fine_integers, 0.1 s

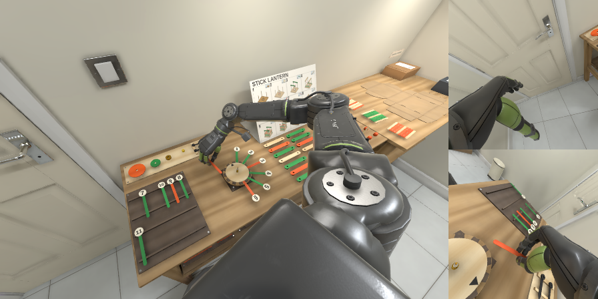R 444 -290 55, 6 7 -100, 6 100 7, 5, tips 14 35 124, 23 55 125, 6 56 125, -10 43 56, -22 42 51. L 324 493 344, 0 0 -100, -100 0 0, 96, tips 15 12 123, 21 -106 124, 4 -106 125, -13 -107 122, -28 -104 102. Base. Head -41 48. Camera 81 -51 606, 50 -44 -74, -66 -75 0
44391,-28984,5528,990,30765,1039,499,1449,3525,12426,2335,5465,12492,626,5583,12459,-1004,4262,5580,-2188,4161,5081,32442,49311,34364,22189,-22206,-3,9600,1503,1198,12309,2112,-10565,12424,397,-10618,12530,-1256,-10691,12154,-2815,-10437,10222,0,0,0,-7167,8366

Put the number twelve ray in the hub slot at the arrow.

46102,-33927,5393,517,30632,925,0,1643,5307,11831,2137,4606,12141,570,4733,12017,-1056,4217,5647,-2140,4144,5103,32457,49296,34405,22185,-22201,2,9600,1502,1196,12309,2112,-10564,12424,397,-10618,12530,-1257,-10692,12154,-2816,-10437,10222,-3,-4,-3,-7163,8366
